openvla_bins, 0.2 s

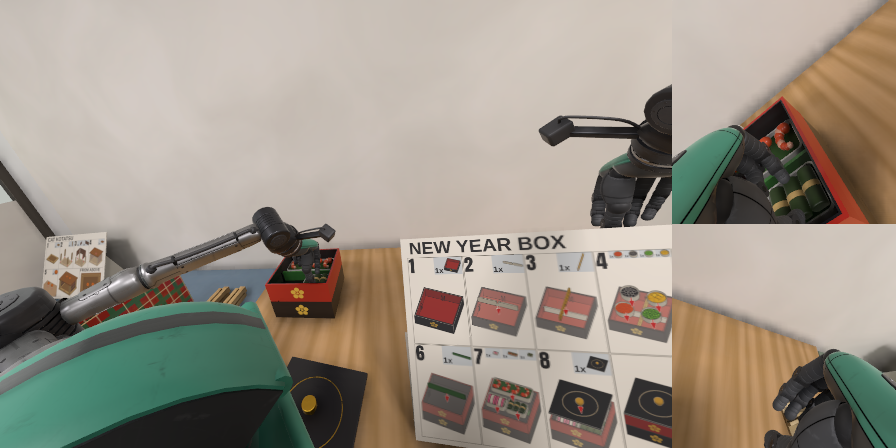R 431 0 359, 21 87 44, 60 -47 64, 18, tips 15 30 124, 20 63 125, 3 63 126, -13 63 122, -28 66 110. L -57 135 588, 15 90 41, -19 44 -88, 15, tips 15 -27 124, 15 -70 126, 7 -44 69, -10 -41 61, -22 -40 55. Base. Head 57 17. Camera 449, -16 -91 -39

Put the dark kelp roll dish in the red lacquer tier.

128 128 128 128 128 128 48 128 128 128 128 128 128 128 128 128 128 128 128 128 128 128 128 127 128 128 128 128 2 128 129 128 128 126 129 128 128 128 128 128 128 128 127 128 128 128 128 128 128
